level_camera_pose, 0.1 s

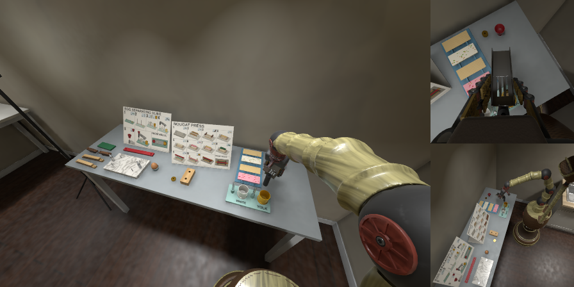R 306 612 463, 22 95 23, 73 0 -68, 51. Camera 808, 0 67 74, 100 0 0
R577653366522595523573500432051

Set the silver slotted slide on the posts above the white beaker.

R567652365527595516551500414042
